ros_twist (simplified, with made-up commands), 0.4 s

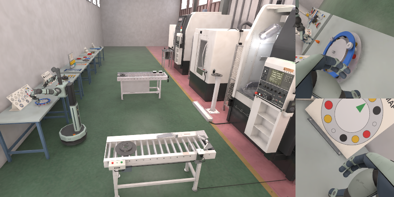R 614 -459 938, 0 1 -100, 100 -1 0, 35, tips 13 15 105, 20 63 105, 5 63 106, -8 34 56. L 426 183 971, 0 0 -100, 0 100 0, 35, tips 12 -16 104, 20 -63 105, 5 -63 105, -8 -34 55. Base. Camera -1170 3134 2307, -11 -91 -41, -99 12 1

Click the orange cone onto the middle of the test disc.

right_twist: {linear: {x: 0.001, y: -0.001, z: -0.002}, angular: {x: 0.01, y: 0.00, z: 0.00}}
right_gripper: {position: 0.035}
right_thumb: {thumb_x: 0.000, thumb_y: 0.000, thumb_z: 0.000}
right_index: {index_x: 0.000, index_y: 0.000, index_z: 0.000}
right_middle: {middle_x: 0.000, middle_y: 0.000, middle_z: 0.000}
right_ring: {ring_x: 0.000, ring_y: 0.000, ring_z: 0.000}
left_twist: {linear: {x: 0.001, y: -0.001, z: 0.000}, angular: {x: 0.00, y: 0.00, z: 0.00}}
left_gripper: {position: 0.035}
left_thumb: {thumb_x: 0.000, thumb_y: 0.000, thumb_z: 0.000}
left_index: {index_x: 0.000, index_y: 0.000, index_z: 0.000}
left_middle: {middle_x: 0.000, middle_y: 0.000, middle_z: 0.000}
left_ring: {ring_x: 0.000, ring_y: 0.000, ring_z: 0.000}
cmd_vel: {linear: {x: -0.042, y: -0.144}, angular: {z: -0.003}}
